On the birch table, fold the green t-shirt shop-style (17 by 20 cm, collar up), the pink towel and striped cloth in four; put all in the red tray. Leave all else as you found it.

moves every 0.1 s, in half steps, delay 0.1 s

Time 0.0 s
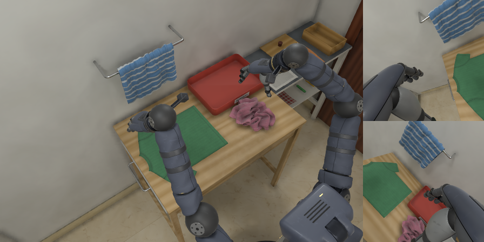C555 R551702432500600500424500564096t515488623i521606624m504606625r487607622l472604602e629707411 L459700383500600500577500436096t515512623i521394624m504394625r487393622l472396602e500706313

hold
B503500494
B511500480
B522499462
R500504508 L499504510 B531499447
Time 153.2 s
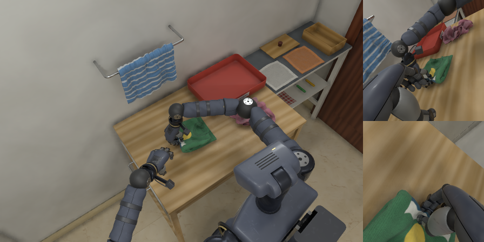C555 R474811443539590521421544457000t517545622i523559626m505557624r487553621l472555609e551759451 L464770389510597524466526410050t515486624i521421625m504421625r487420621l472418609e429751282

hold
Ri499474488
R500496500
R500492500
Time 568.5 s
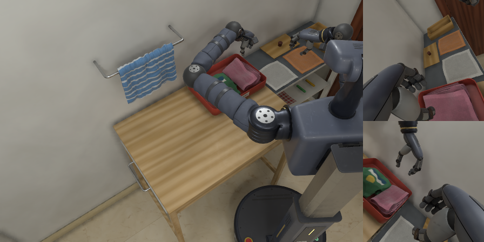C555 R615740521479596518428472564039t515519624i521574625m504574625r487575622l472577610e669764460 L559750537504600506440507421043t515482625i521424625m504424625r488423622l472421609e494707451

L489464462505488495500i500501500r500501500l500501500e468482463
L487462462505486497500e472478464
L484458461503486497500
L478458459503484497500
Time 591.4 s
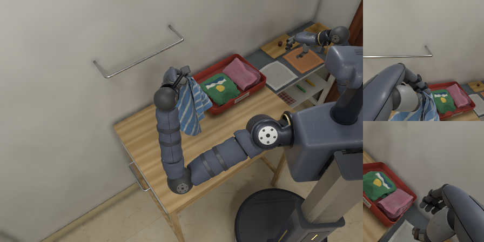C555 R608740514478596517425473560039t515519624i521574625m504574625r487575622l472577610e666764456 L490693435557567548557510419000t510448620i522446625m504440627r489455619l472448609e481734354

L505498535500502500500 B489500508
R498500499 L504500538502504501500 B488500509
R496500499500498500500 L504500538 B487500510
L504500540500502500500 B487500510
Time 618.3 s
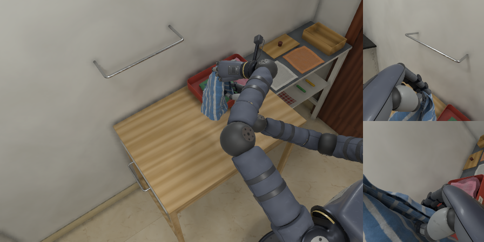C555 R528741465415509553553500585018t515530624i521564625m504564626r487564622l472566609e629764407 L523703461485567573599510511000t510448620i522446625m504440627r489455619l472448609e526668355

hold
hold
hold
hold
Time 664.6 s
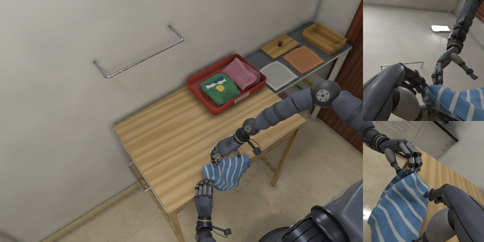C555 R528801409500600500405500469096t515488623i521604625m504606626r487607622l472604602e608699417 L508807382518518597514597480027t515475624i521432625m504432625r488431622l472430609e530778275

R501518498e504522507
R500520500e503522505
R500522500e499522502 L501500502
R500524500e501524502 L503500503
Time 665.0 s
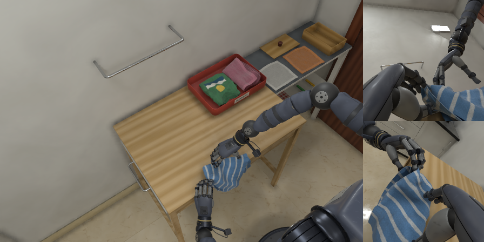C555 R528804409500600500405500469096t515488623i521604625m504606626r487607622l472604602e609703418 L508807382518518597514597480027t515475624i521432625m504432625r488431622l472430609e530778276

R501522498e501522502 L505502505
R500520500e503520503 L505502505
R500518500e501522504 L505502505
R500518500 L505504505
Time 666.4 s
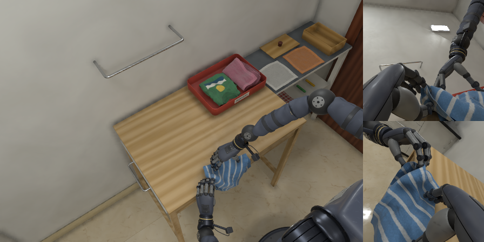C555 R528812409500600500405500469096t515488623i521604625m505606625r488607621l472604602e609711418 L510808384518518597514597480027t515475624i521432625m504432625r488431622l472430609e530779277

R500502500499500502500r500500501e509508506
R502502501e510516511
R502504501499500502500
Rm500500501 L501500502
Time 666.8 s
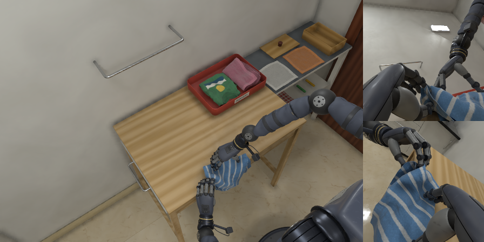C555 R528812409498600500405498469096t515488623i521604625m504607625r488608622l472604602e611713420 L510808384518518597514597480027t515475624i521432625m504432625r488431622l472430609e530779277

R499502502499498502500r499499500
R499502504500496500500t501500500m499500501 L503500503
R500502506500494500500 L503500503
R500502508500494500500e510524509 L505500503500498500500
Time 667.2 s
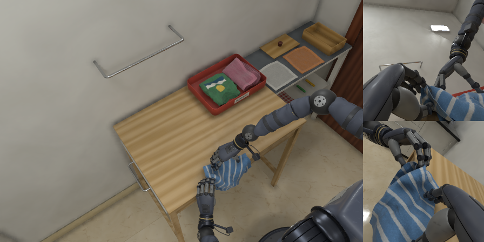C555 R528812409498600500406498466096t516488623i521604625m504607626r487607622l472604602e612714421 L511808384518518597514597480027t515475624i521432625m504432625r488431622l472430609e531779277

R499502510500494500500 L507500506
R499504512500492500500 L507500506499498502500
R497502512500492500500t499500500m500499500 L507500506
R497502510500492500500 L507502506500498500500
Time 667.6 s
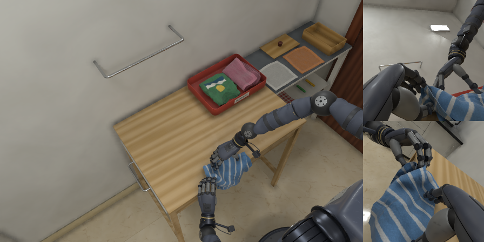C555 R528812411498600500408498461096t516487623i521604625m504607626r487607622l472604602e614718422 L512808385517518597513597480027t515475624i521432625m504432625r488431622l472430609e532779277

R497502510500494500500m500499499e507526504 L507502506
R499502510500494500500t498501499 L505500503500498500500
R500502508500494500500 L503500503
R500502506t498502500 L503500503
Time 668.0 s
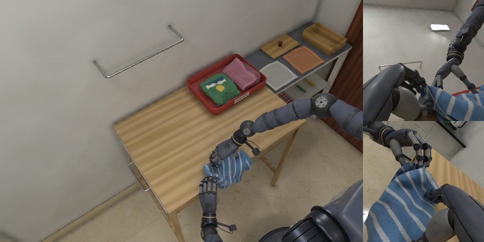C555 R527812413498600500410498457096t515488622i521604625m504606625r487607622l472604602e616722422 L513808386515518597514597480027t515475624i521432625m504432625r488431622l472430609e533780277

R499502504500498500500t499502500e504516501 L503500503
R499502504500498500500t500504501
Rt500505501
Rt500505502m500500501
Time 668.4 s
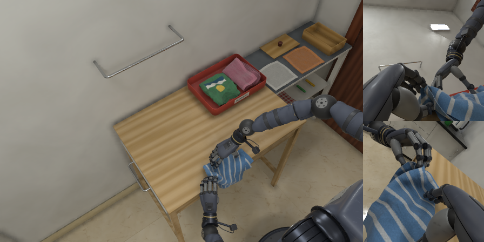C555 R527812414498600500410498456096t515490623i521604625m504606625r487607622l472604602e616724422 L514808386515518597514597480027t515475624i521432625m504432625r488431622l472430609e533780277

Rt500504501
Rt500502501
Rt500501500
Rm499499500 L498500501
hold
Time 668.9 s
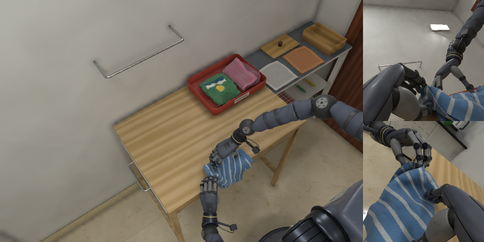C555 R527812414498600500410498456096t515491623i521604625m504607625r487607622l472604602e616724422 L514808386515518597514597480027t515475624i521432625m504432625r488431622l472430609e533780277

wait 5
Rt501501500
hold
L500500500500498500500
R499502502 L501500502
R499502502498498499500 L503500503500498500500
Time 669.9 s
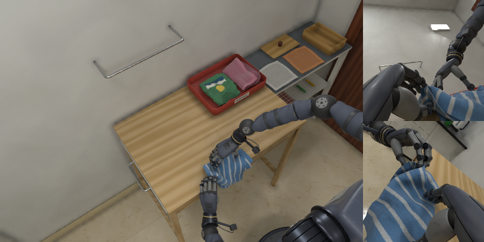C555 R527812414498600500410498456096t516491623i521604625m504606625r487607622l472604602e616724423 L513808387514518597514597480027t515475624i521432625m504432625r488431622l472430609e533780277

R499502504498496499500e504516499 L505500503499498502500
R498502506500494500500t500502501e502520499 L507502504499496502500
R500502506500494500500 L507502504499494502500
R500502508500494500500t499501500 L507500504498494499500
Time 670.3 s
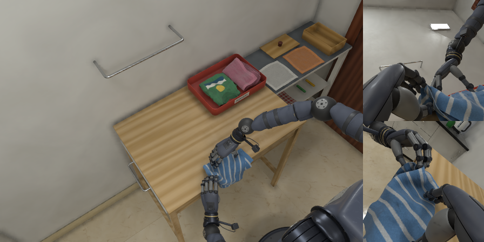C555 R527812415498600499412498452096t517492623i521604625m504606625r487607622l472604602e617727422 L515808387511519598513597480027t515474624i521432625m504432625r488431622l472430609e535781277

R499502510500494500500 L509500504498494499500
R498502508500494500500t498501500 L509500506499494502500
R498502508500494500500 L509500506
R500502508500494500500m500499501e503516495 L509500506500496500500
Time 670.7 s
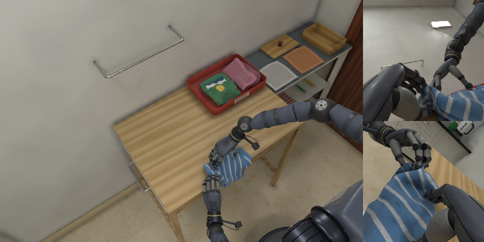C555 R527812416498600499414498449096t516492623i521604625m504606625r487607622l472604602e616728421 L516808388508519598513597480027t515475624i521432625m504432625r488431622l472430609e537782276

R500502506500494500500e505518495 L507502504500496500500
R500502506500496500500e501514496 L505502503499496502500
R499502504500496500500e499510496 L503502503
Rt499500500e501508496 L503500503498498499500
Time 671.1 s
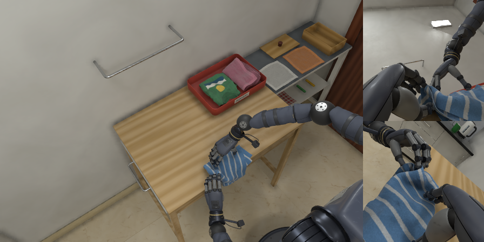C555 R527812417498600499416498446096t516492623i521604625m504607626r487607622l472604602e617731421 L517808389505519598513597480027t515474624i521432625m504432625r488431622l472430609e539782276

Rm500498500 L502500501
R499504502
hold
hold
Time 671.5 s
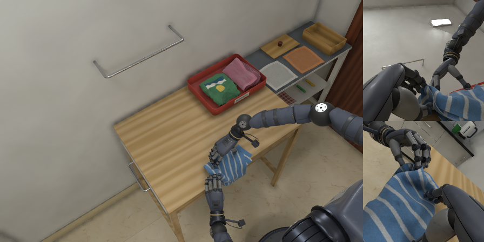C555 R527812417498600499416498445096t516492623i521604625m504607625r487607622l472604602e617732420 L518808389505520598514597480027t515474624i521432625m504432625r488431622l472430609e539782276

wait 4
L501500498
L503500497502498501500i500499500m500499500
L503500495
Rm500498500 L506500493501498502500
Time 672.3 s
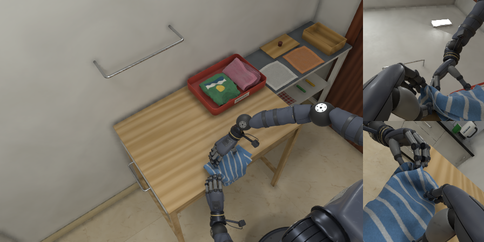C555 R527812417498600499416498445096t516491623i521604625m504607625r487607622l472604602e617732420 L518808388504519598514597481028t515474624i521431625m504431625r488431622l472430609e540782275

L506500491501496502500
L507502489t500501500r500499500l500499500
L507502489501496502500
L505500487501496502500
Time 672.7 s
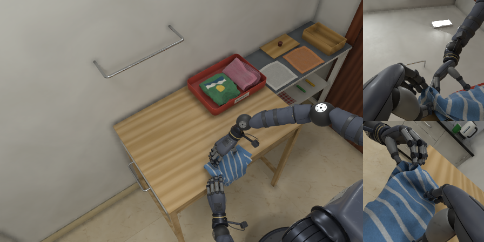C555 R527812417498600499416498446096t516491623i521604625m504606625r487607622l472604602e617732420 L520808386500518598512598482029t515475624i521431625m504431625r487431622l472429609e542783273

L508500486
L508500486501498502500t500501500i500499500m500499500r500499500l500499500
Rm499499500 L508502486
L507502483501498502500
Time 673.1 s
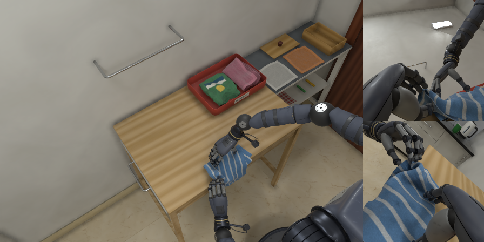C555 R527812418498600499416498446096t516491623i521604625m504606625r487607622l472604602e617732420 L521808382499517598511598483030t515476624i521430625m504430625r487430622l472428609e544782270

L506500485502498501500
L506500485502498501500
L505502487502498501500
L503502488
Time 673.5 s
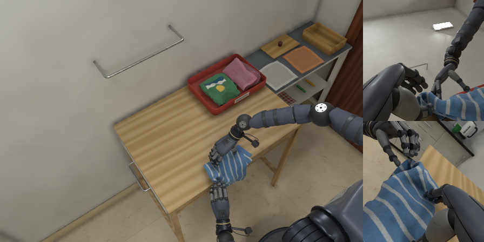C555 R527812417498600499416498446096t516492623i521604625m504606625r487607622l472604602e617732420 L522808379497516599511598484031t515476624i521430625m504430625r487430622l472428609e546782268

Rm500499501 L503502490501500502500
L502502492
L502502494502500501500
L502502494
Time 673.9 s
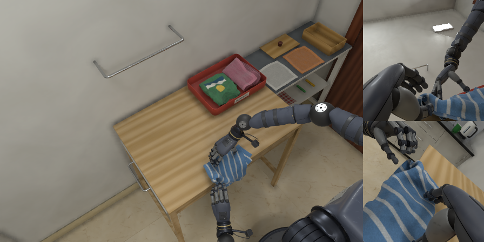C555 R527812418498600499416498445096t516492623i521604625m504606625r487607622l472604602e617732420 L522809377497515599510598485031t515476624i521430625m504430625r487430622l472428609e546782267

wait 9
Rm500499500
Rm500499500
Rm501500500
Rm501500500
R500502500m500499500
Rm499500500
hold
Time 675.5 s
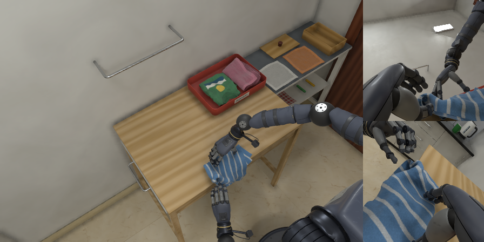C555 R527812418498600499416498445096t516492623i521604625m504606625r487607622l472604602e617732420 L523809377497515599510598486031t515476624i521430625m504430625r487430622l472428609e546782267

hold
hold
hold
hold
Rm500499500
hold
hold
hold
hold
Rt500501500m500500501
hold
hold
hold
Rm500499500
hold
hold
hold
hold
hold
hold
hold
hold
hold
Rm500499500
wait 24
Rm500498500
hold
hold
hold
Rm500499501
hold
hold
Rt500501500
hold
hold
Rt500501501
hold
hold
hold
hold
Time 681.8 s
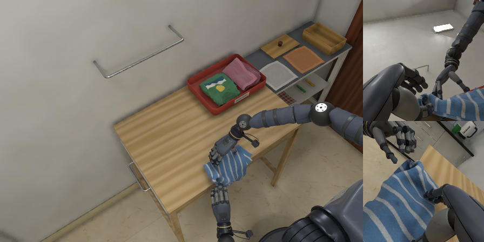C555 R527812418498600499416498446096t516492624i521604625m504606626r487607622l472604602e617732420 L523809377497515599510598486031t515476624i521430625m504430625r487430622l472428609e546782267

hold
R498502499502498501500 L497500497500502500500t500501500i500499500m500499500r500499500l500498500
R496502501502496501500m499500500 L495500497500504500500t500502500i500498500m500498500r500498500
R494502500503494503500e495514495 L493502494500506500500
R492502500503492503500 L491502494501506498500t500503500i500497500m500497500r500497500l501498500
R492502500505492503500m500500499 L489502493501506498500i500498500m500498500r500498500
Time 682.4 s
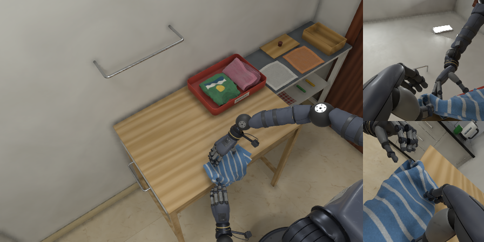C555 R526812418497600500418498443096t516492623i521604625m503606626r487607622l472604602e616733419 L522809376500514599509599486034t515478624i521428625m504428625r487428622l472426609e544781267

R490502499505490505500e494512490 L489502493500508500500t500503500i500497500m500497500r500497500l500497500
R488502499507490506500t499501500e494514490 L487502493501510498500
R488502499507488506500e493514488 L484502492501510498500t500504500i500497500m500497500r500497500l500496500
R486502498507486506500t499501500e492514483 L482502491502510499500
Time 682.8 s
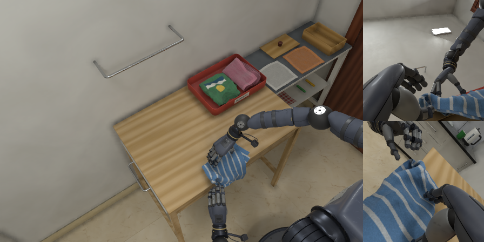C555 R524812418494600505422498437096t516491623i521604625m504606625r487607622l472604602e615736417 L519809374506514599510598485040t515480624i521425625m504425625r487425622l472423609e540780268

R486502498506486508500m500501501 L483504493502512499500t500504500i500497500m500497500r500497500l500496500
R486502498506486508500 L483504493501512498500l500498500
R486502496506486508500t499501500i500502499 L481504495501512498500t501503500i500497500m500497500r500497500l500497500
R486502496506486508500i500503499 L481504495501512498500
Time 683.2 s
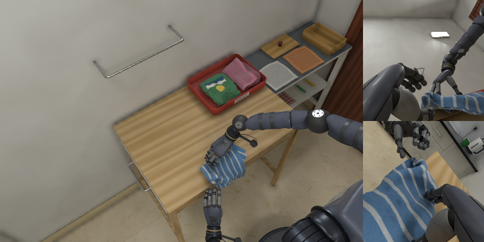C555 R521812418489599509429498430096t516491623i521604625m504607626r487607622l472604602e612737414 L516810373515513598510598486047t514484624i521422625m504422625r487422622l472419609e535779271

R488502497506488508500t499501500 L480502497501512498500t500503500i500497500m500497500r500497500l500498500
R488502497506490508500 L482502499501510498500
R490502497504490507500t499501500i500502499 L483502502500508500500i500498500m500498500r500498500l500498500
R492502498503490505500t499501500 L487502501500508500500
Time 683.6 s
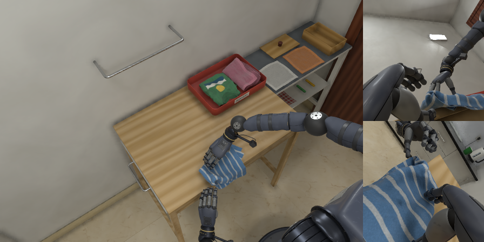C555 R519812417483598512435498424096t515491623i521607624m504607626r487607622l472604602e611738413 L512810372523512597510598486053t515487624i521419625m504419625r487419622l472417609e531778275

R492500498503492505500 L487502501501506498500t500501500i500499500m500499500r500499500
R492500498501494504500 L489502501501506498500
R494502498501496502500 L491502502
L496500501500502500500
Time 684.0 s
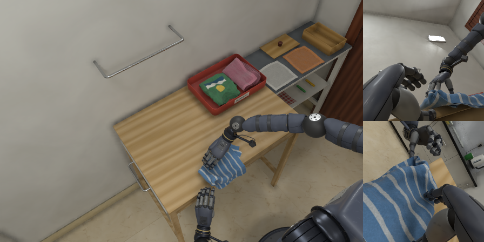C555 R517812417480597513439498420096t515491623i521604625m504607626r487607622l472604602e609738411 L510811372528511595510598485055t515488624i521418625m504418625r487418622l472415609e529778278

R498500499500498500500i500504498
hold
Rt500501500
R500502500i501505498
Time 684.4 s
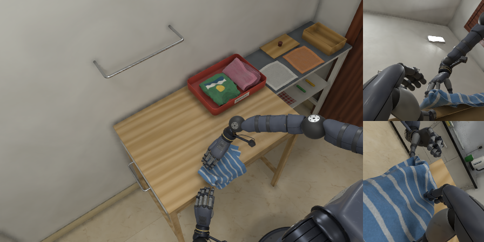C555 R517812417480597513440498420096t515491623i521604625m504607626r487607622l472604602e609738410 L510811372528511595510598485055t515488624i521418625m504418625r487418622l472415609e529778278

Rt501501500
hold
Rt501501501
Ri500504498
hold
Rt501501500
hold
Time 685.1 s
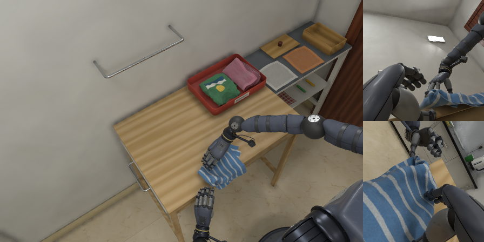C555 R517812417480597513440498420096t515492623i521605624m504607626r487607622l472604602e609738410 L510811372528511595510598485055t515488624i521418625m504418625r487418622l472415609e529778278

hold
Rt502501500
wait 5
Ri501505498
Rt502501501
Ri501505497
hold
hold
Ri499500500
Ri500499501
Rt502500500
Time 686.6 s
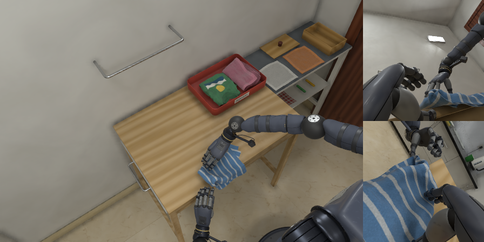C555 R517812417480597513440498420096t515492623i521607624m504607626r487607622l472604602e609738410 L510811372528511595510598485055t515488624i521418625m504418625r487418622l472415609e529778278

hold
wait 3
Ri499499501
hold
hold
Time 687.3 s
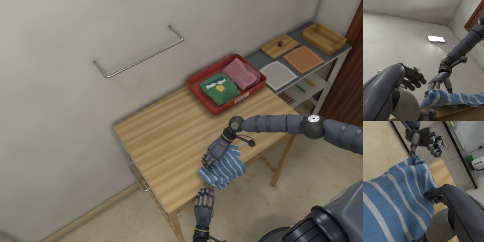C555 R517812417480597513440498420096t516491623i521606624m504607626r487607622l472604602e609738410 L510811372528511595510598485055t515488624i521418625m504418625r487418622l472415609e529778278

hold
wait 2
Ri501502500
hold
hold
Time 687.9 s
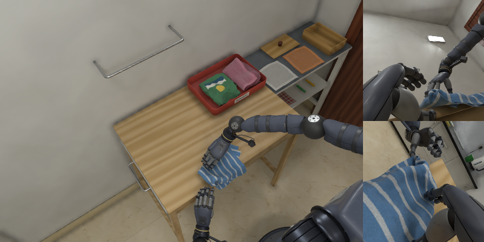C555 R517812417480597513440498420096t516491623i521606624m504607626r487607622l472604602e609738410 L510811372528511595510598485055t515488624i521418625m504418625r487418622l472415609e529778278

Ri500501500
Lt500501500i500499500
Lt500505501i499493501m500509497r500504499l500501500
Lt500513501i497485501m501526483r500520490l502515499
Lt500519500i495480499m502534464r502539469l505535488
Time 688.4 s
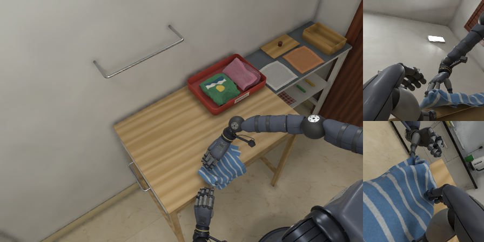C555 R517812417480597513440498420096t516491623i521606624m504607626r487607622l472604602e609738410 L510811372528511595510598485059t515494625i520410626m504429620r487425619l473420610e529778278

Lt500518498i495484497m502527455r503536454l507544463
Lr502519457l504529453
Rt501501500 Lr501504475
Lm500501495l500499488
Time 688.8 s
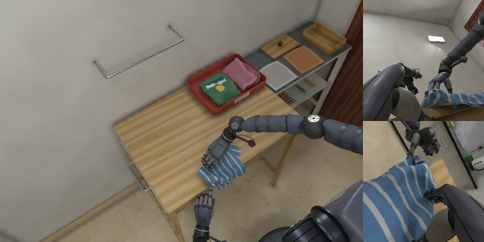C555 R517812417480597513440498420096t516491623i521606624m504607626r487607622l472604602e609738410 L510811372528511595510598485069t515511623i515398625m506456576r490460569l479462564e529778278

Ri500499500 Ll501500498
Lm500500499r500500499l501500498
Lr500500499l501500498
hold
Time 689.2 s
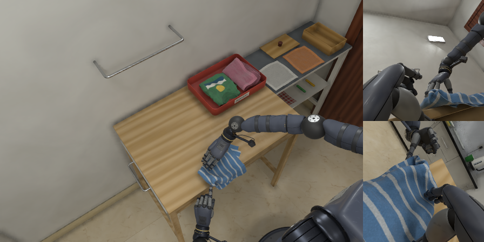C555 R517812417480597513440498420096t515491623i521606624m504607626r487607622l472604602e609738410 L510811372528511595510598485069t515512623i515399625m506457574r490460567l479462561e529778278

Lt500499501i500498500l500499499
Ri500498500 L499500502499500502500
Rt502501500i500497501 L501500502501498504500t500494501i500501500
Ri500496501 L503500503500496506500t500488503i500508502m500500499r500500499l500500499
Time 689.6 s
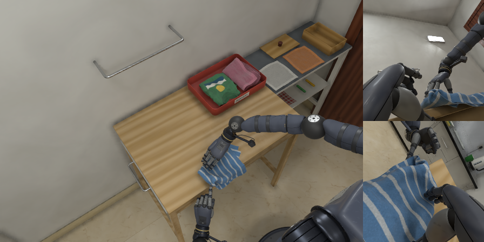C555 R517812417480597513440498420096t515491623i521604624m504607626r487607622l472604602e609738410 L510811373527512596508599486066t515509624i515398625m506456574r490460566l479461560e529778278

Ri500495501 L505500503498494508500t501496501i500505501m501500500r500500499
Ri500494502 L505500505498494508500t500497500i500504500m500500501r500501500
Ri500494502 L506500508497494510500t500496499i500503499m500500501r500500501
Ri500494502 L508502510499492510500t500493500
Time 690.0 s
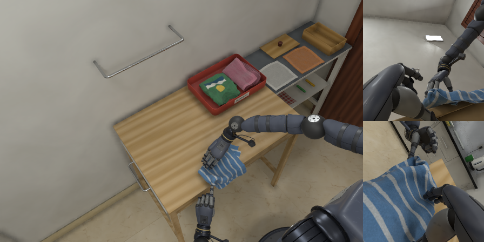C555 R517812417480597513440498420096t516491623i521601625m504607626r487607622l472604602e609738410 L511811374522514596503599485057t515503625i515405625m506456575r490460566l479461559e530778276

Rt501501501 L510500511499490510500t500494499i500505500l500500501
Ri500495501 L511500513499490510500t500495499i500506500
L511500513499490512500i500506500
Rt501501500 L510502515499492510500t500497500i500505500
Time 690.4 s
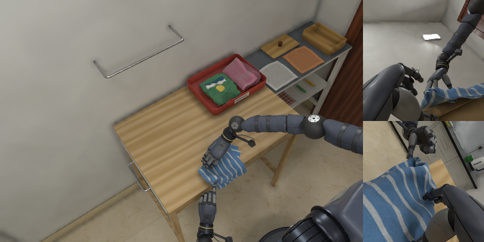C555 R517812417479597513440498420096t516491623i521597626m504607626r487607622l472604602e609738410 L513811377513516598495599484045t515495625i515412625m506456575r490460567l479461560e532779275

L509500515498492508500t500497500i500506500
Rt500501500 L506500516498492508500t500497500
L507500514500492506500t500497500i500504500
L505500512501494504500t500497500
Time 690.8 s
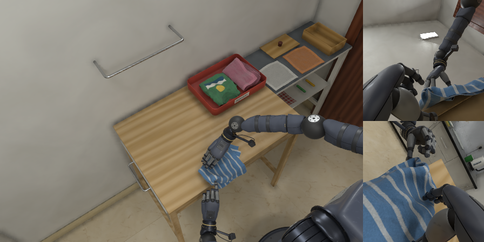C555 R517812417479597513440498420096t516491623i520597626m504607626r487607622l472604602e609738410 L514811379507517598492598483040t515492625i515417625m506456575r490460567l479461560e534780275

L506500508499496504500t500497500
L503500505t500497500i500501500
Lt500499500i500503500r500500499
Ri501497501 Lt501491499i501511499m500500498r500500498l500499498
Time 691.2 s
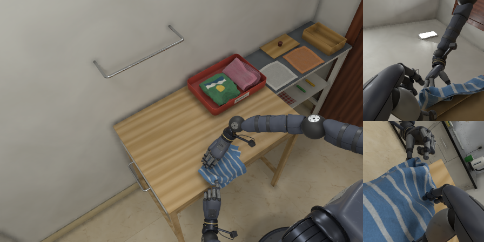C555 R517812417479597513440498420096t516491623i520597626m504607626r487607622l472604602e609738410 L514811381505518598490598483036t515489625i515419625m506456575r490460566l479461560e535780275

Lt500499500i500499500m500500499r500500499l501500500
Li500497500
Ri501498500 Lm500500501r500500501l500500501
hold
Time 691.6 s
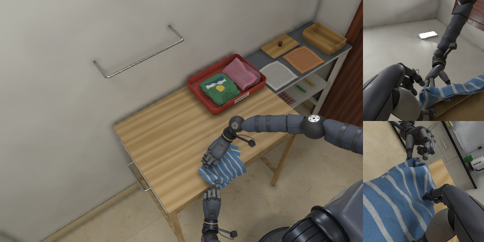C555 R517812417479597513440498420096t516491623i521597626m504607626r487607622l472604602e609738410 L514811381505518598490598483035t515488625i515419625m506456574r490460566l479461560e535780275

Ri501499500
hold
hold
Ri500498501
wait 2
Rt500501500i500498500
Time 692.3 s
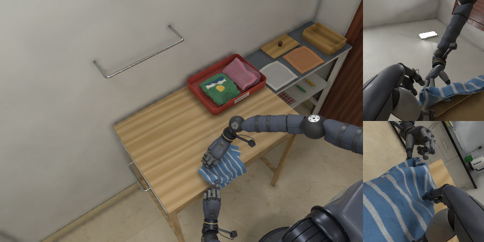C555 R517812417479597513440498420096t516492623i521597627m504607626r487607622l472604602e609738410 L514811381505518598490598483035t515488625i515419625m506456574r490460566l478461560e535780275

Ri500499500
Ri501500500 Lt500497500i499502500
Lt501494499i500505500l501500499
L499502502t500498500i500501500l501500500
Ri500500499 Lt500496500i500504500
